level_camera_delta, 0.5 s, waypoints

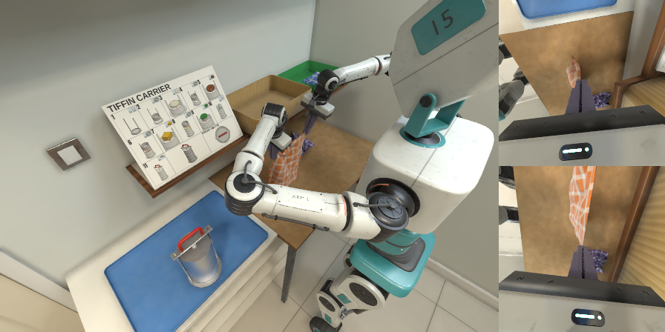R 235 616 877, -15 98 15, -69 -21 69, 2. L 67 613 709, 4 94 33, -69 -22 69, 2. Base. Camera 900, -3 69 73, 100 5 0

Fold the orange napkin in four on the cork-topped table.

R531526471498501497501 L528527468497499498501
